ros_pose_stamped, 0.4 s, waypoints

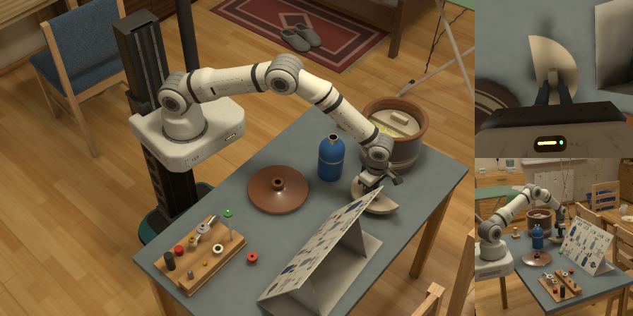R 641 342 66, 0 0 -100, 3 -100 0, 18. Base. Camera 1260 -625 1467, -55 39 -74, 63 77 -6
pose: {position: {x: 0.6408, y: 0.3419, z: 0.0664}, orientation: {x: -1.000, y: -0.014, z: 0.002, w: 0.002}}
gripper: {position: 0.0177}
base: {forward: 0.0000, left: 0.0000, turn_left: 0.000}

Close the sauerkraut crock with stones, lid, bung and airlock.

pose: {position: {x: 0.6201, y: 0.3878, z: 0.2317}, orientation: {x: -0.992, y: -0.125, z: 0.001, w: 0.004}}
gripper: {position: 0.0001}
